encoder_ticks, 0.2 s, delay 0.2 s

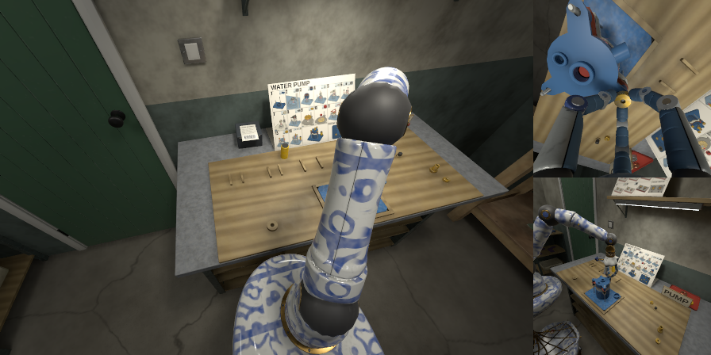R joints 23 29 -23 89 12 65 -52, 444 -311 169, 0 0 -100, 100 8 0, 19, tips 0 -17 147, 17 10 147, -14 8 146. Torso joints 525. Base. Camera 15 131 705, 62 -17 -77, -26 -97 0
2306,2373,1790,3057,2182,2785,1452,19,0,-17,147,17,10,147,-14,8,146,525,0,0,2048

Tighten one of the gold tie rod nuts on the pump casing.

2203,2394,1643,3065,2265,2795,1986,4,0,-5,141,1,1,138,-1,1,138,524,0,0,2048
